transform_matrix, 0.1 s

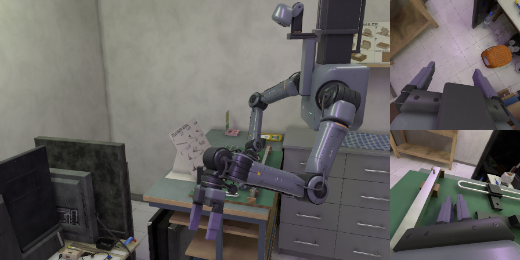R 361 -62 40, 23 88 -42, 93 -7 36, 14. L 524 622 243, 21 42 -88, 53 -81 -26, 94. Base. Camera 473 1399 769, 8 -96 -28, -100 -8 -2
right matrix: -0.283 0.931 0.230 0.361 0.473 -0.073 0.878 -0.062 0.834 0.357 -0.420 0.040; gripper: 0.014
left matrix: 0.824 0.528 0.206 0.524 0.411 -0.807 0.424 0.622 0.390 -0.265 -0.882 0.243; gripper: 0.094
base: 0.000 0.000 0.000

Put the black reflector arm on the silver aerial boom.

right matrix: -0.279 0.932 0.233 0.363 0.480 -0.075 0.874 -0.063 0.832 0.355 -0.426 0.047; gripper: 0.023
